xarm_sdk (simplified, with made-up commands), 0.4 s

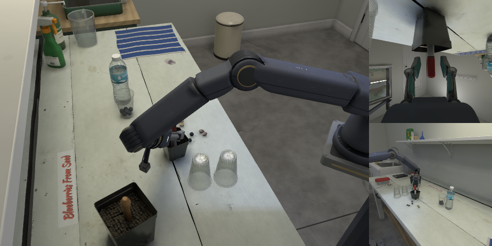R 595 108 108, 3 -81 -59, 100 3 0, 46. Camera 231 700 771, 35 -65 -67, -88 -48 0
arm.set_servo_cartesian([594.7, 108.1, 108.5, -179.6, 54.2, 92.2])
arm.set_gripper_position(408)

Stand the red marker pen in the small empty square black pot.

arm.set_servo_cartesian([593.9, 117.0, 129.2, -179.6, 54.2, 92.2])
